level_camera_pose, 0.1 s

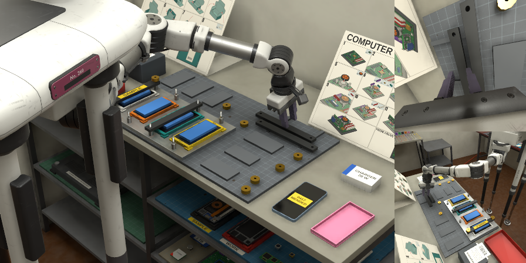R 256 1025 1650, 19 97 18, -69 26 -67, 28. Base. Camera 1929, -1 54 84, 100 2 0
R564756663519597518431526433028 B500500500

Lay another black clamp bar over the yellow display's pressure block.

R564758662520596519431527433028
